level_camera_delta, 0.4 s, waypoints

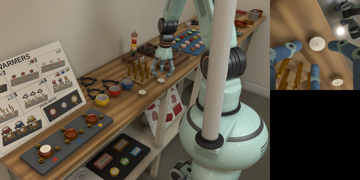R 176 676 1188, 0 100 -1, -11 -1 -99, 53, tips 0 -35 146, 30 17 146, -30 17 146. Base. Camera 737, 3 55 83, 100 -6 0

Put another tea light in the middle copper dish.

R503540494500500500501t500500500i500500500m499501500 B500500500
